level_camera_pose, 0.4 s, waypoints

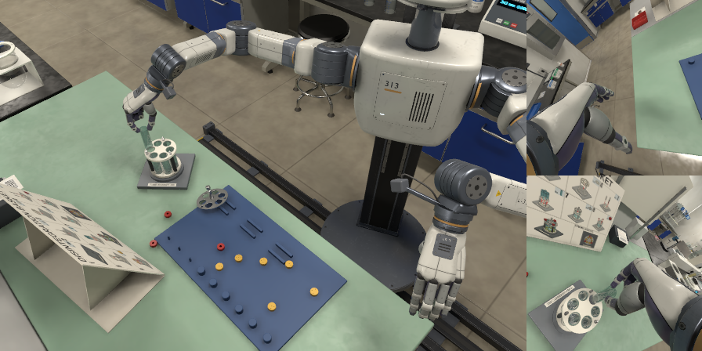R -399 817 950, -8 100 0, -95 -8 -31, 10, tips 15 29 124, 15 63 126, 7 45 63, -10 43 56, -22 42 51. L 265 778 407, 0 100 0, 36 0 93, 96, tips 15 12 123, 21 -106 124, 4 -106 125, -13 -107 122, -28 -104 102. Base. Camera 1008, -4 74 67, 100 6 0
R400704488492600500405492469010t500500500i500500500m500500500r500500500l500500500 L566694352500600500536500593096t500500500i500500500m500500500r500500500l500500500 B500500500

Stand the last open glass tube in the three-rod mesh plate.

R401696486492600500405492469000t501513497i501488497l501500500
